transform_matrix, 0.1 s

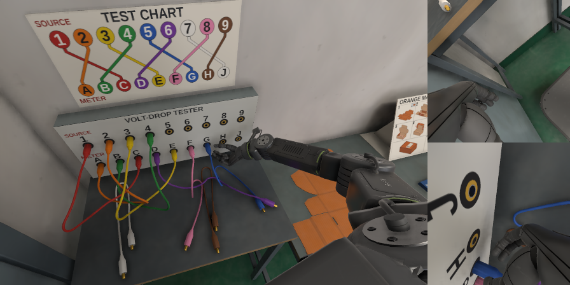R 588 -269 975, 67 74 7, 2 8 -100, 30, tips 12 18 104, 20 60 105, 6 60 105, -8 34 55, -18 33 48. L 124 222 793, -34 6 -94, -94 4 34, 81, tips 13 10 103, 18 -89 104, 3 -90 105, -11 -90 102, -24 -88 86. Base. Head -26 47. Camera 123 -35 1574, 61 -30 -73, -43 -90 0
right matrix: 0.741 0.020 0.672 0.588 -0.671 0.082 0.737 -0.269 -0.040 -0.996 0.074 0.975; gripper: 0.030; thumb: 0.012 0.018 0.104; index: 0.020 0.060 0.105; middle: 0.006 0.060 0.105; ring: -0.008 0.034 0.055; little: -0.018 0.033 0.048
left matrix: -0.060 -0.938 -0.341 0.124 -0.997 0.040 0.065 0.222 -0.047 0.344 -0.938 0.793; gripper: 0.081; thumb: 0.013 0.010 0.103; index: 0.018 -0.089 0.104; middle: 0.003 -0.090 0.105; ring: -0.011 -0.090 0.102; little: -0.024 -0.088 0.086
base: 0.000 0.000 0.000
head: -0.449 0.820

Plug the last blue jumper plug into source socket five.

right matrix: 0.799 0.055 0.599 0.570 -0.599 -0.007 0.801 -0.323 0.048 -0.998 0.028 0.978; middle: 0.006 0.061 0.105; little: -0.018 0.033 0.049
left matrix: -0.060 -0.938 -0.341 0.123 -0.997 0.040 0.065 0.222 -0.048 0.344 -0.938 0.793
